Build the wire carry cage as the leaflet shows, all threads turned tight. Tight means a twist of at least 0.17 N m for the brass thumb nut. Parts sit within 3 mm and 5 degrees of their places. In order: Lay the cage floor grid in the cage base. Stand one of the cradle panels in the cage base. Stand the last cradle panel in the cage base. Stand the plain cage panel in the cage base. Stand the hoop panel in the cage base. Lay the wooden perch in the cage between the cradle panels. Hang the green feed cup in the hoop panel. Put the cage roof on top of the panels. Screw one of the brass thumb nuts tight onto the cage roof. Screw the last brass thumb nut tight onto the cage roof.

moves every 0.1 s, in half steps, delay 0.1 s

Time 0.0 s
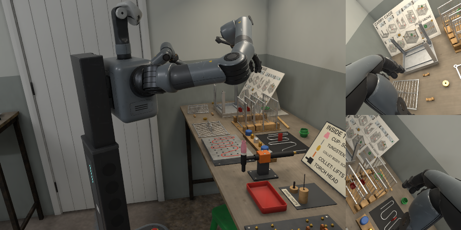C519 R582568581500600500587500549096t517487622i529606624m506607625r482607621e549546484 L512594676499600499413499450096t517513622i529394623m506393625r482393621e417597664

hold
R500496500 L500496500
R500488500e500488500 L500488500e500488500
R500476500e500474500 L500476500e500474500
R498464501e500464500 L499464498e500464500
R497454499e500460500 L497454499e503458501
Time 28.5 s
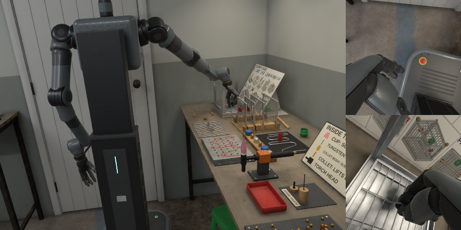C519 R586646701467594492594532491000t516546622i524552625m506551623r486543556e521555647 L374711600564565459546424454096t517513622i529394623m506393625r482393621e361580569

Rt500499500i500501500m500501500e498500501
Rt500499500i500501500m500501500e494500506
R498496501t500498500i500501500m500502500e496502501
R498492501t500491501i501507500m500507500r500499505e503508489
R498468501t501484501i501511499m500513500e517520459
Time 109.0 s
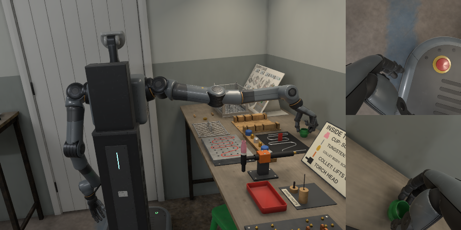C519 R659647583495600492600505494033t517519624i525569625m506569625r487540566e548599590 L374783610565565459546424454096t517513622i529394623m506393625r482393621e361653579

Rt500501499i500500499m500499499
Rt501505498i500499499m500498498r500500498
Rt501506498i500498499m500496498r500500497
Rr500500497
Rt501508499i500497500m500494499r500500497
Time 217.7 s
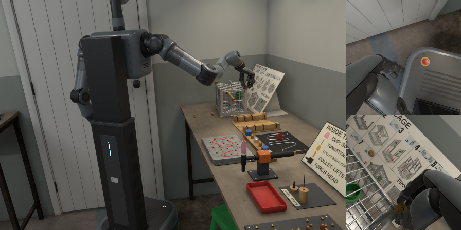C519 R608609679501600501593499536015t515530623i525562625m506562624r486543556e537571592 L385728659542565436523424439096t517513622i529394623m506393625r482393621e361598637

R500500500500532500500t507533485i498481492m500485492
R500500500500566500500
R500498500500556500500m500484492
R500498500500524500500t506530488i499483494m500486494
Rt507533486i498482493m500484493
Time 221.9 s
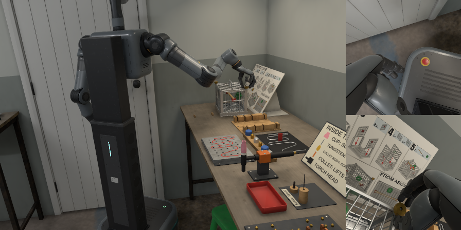C519 R608609678500600500600500504028t516524623i525569625m506568625r487541561e537574599 L385728659542565436523424439096t517513622i529394623m506393625r482393621e361598638

R500498500502448499500i500499500r500499505
R500498500502480499500i500499500
Rr500500502
hold
hold
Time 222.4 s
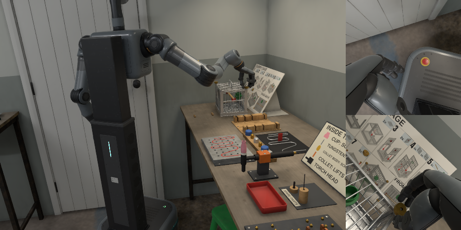C519 R608609678501600501596499528026t517525623i525568625m506568624r487540566e537572594 L385728659542565436523424439096t517513622i529394623m506393625r482393621e361598638

hold
R499502498
hold
hold
hold
R499500503498502501500t500504501i499494500m500496501
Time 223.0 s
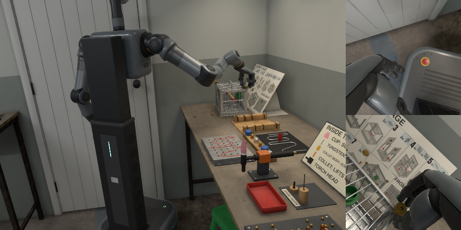C519 R608609678501600501596499528026t517525623i525568625m506568624r487540566e537572594 L385728659542565436523424439096t517513622i529394623m506393625r482393621e361598638

R499500503498504501500
R501500502500506500500t500504500i499494500m500495500
Ri500499499m500494499
R498500501500504500500t501507498i500495498m500496498
R497500499500504500500t502520494i499488496m500491496r500500498
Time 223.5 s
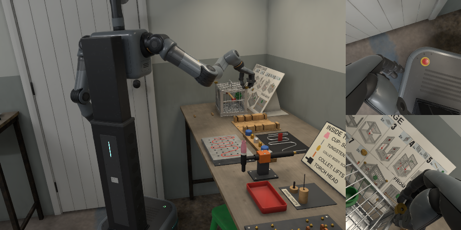C519 R608609678500600500597499524019t516528624i525564625m506563625r487540566e537573595 L385728659542565436523424439096t517513622i529394623m506393625r482393621e361598638

Rt503526491i499485496m500488495r500500497
R500500500500502500500r500500497
Ri499486495r500500497
Rm500489495r500500497
R499500498500504500500r500500497
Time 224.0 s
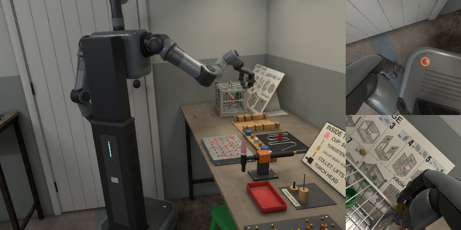C519 R608609679500600501597499522016t516530623i525562625m506563625r487540562e537573595 L385728659542565436523424439096t517513622i529394623m506393625r482393621e361598638

R499498498500528500500
R499498498500550500500r500501497e505512536
R499498498500538500500t504527489i499484494m500487494
R499498498500514500500t505524491i499486495m500489495r500501498
Rt507525491m500488495r500501498
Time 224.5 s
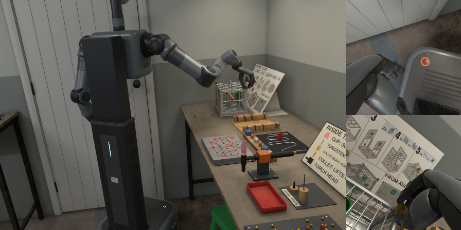C519 R608609679501600501600500497015t514531623i525562624m506563624r487541558e537575601 L385728659542565436523424439096t517513622i529394623m506393625r482393621e361598637

Rt507529489i499484495m500486494
R499498498500506500500t508533485i498482493m500484492r500501499
R499498498498530501500
R499498496498550501500t508533486
R499498496500538500500
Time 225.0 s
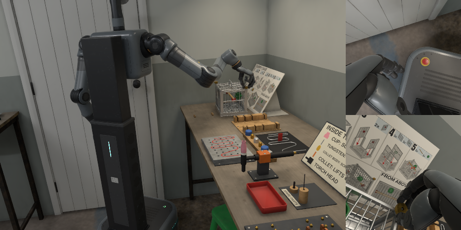C519 R608609679500600501597500478015t513531623i525562625m506563624r486543556e537576606 L385728659542565436523424439096t517513622i529394623m506393625r482393621e361598637

R499498496500516500500
Rt512533486
hold
R499498496500504500500
R498498494500516500500t513533485
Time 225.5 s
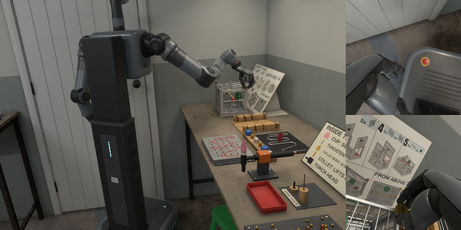C519 R608609679501600501596500471014t512531623i525561624m506563624r486543556e537577608 L385728659542565436523424439096t517513622i529394623m506393625r482393621e361598637

R498498494498524501500
R498498494498520501500
hold
Rt512533485i498479492m500490495
hold
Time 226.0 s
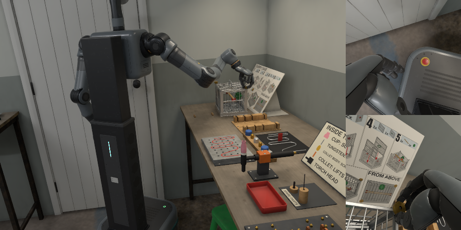C519 R608609677501600500591500459013t515531623i525564625m506558623r486543556e537578611 L385728659542565436523424439096t517513622i529394623m506393625r482393621e361598637

Rt508526490i499484494m500493497
R501496502t503509498i499494499m500497499
Rt500499500i500501500m500501500
R501496502t500499500i500501500m500501500
R501492502t500499500i500502500m500502500
R501474502t501499500i500502500m500502500
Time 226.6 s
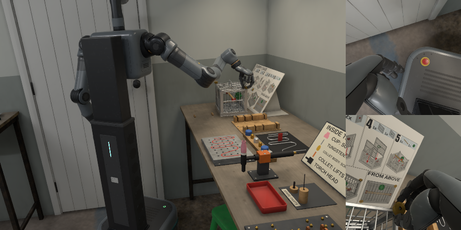C519 R608608678501600500591500459018t514528623i525566625m506561623r486543556e537577612 L385728659542565436523424439096t517513622i529394623m506393625r482393621e361598637

R497456497t501495500i500505500m500506500r500499502
R488440487t501492500i501506500m500509501r500499505e510484486
R476428478t501494500i500504499m500508501r500499505
R468422470t501497500m500505501r500499506
R465424467r500499505
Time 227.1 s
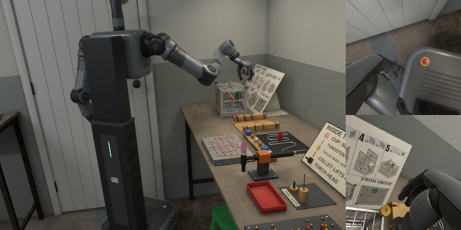C519 R604594675501600501591499459033t516522623i526572625m506570624r487541561e539575610 L385728659542565436523424439096t517513622i529394623m506393625r482393621e361598637

R470438472t501500500r500499504
R479456479m500501500e505486484
R491476490e507486489
Rr500500501
hold
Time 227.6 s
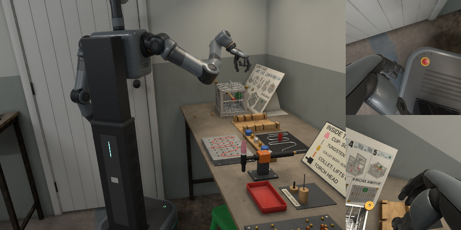C519 R599581669501600500591499459034t517521623i526572624m506572624r487540566e540572605 L385728659542565436523424439096t517513622i529394623m506393625r482393621e361598637

hold
R498500501
hold
hold
hold
